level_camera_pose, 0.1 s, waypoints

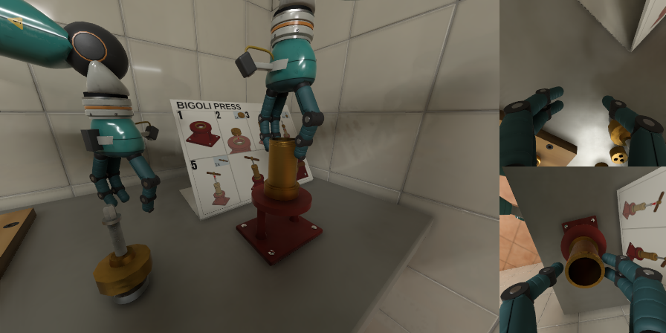R 61 50 285, 1 100 1, -42 0 91, 56, tips 0 -37 145, 12 36 147, -12 36 146. L -220 152 278, 0 100 1, 95 1 -32, 57, tips 0 38 146, 12 -36 147, -12 -36 147. Base. Head 0 17. Camera 228, 0 30 96, 100 0 0
R515513321501600501458500591056t500500500i500500500m500500500 L445538319500600501595501468057t500500500i500500500m500500500 B500500500 E500500

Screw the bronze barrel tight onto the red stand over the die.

R516512322499600502403499525057m500501500 L445538319499600502595502468058i500499500m500499500
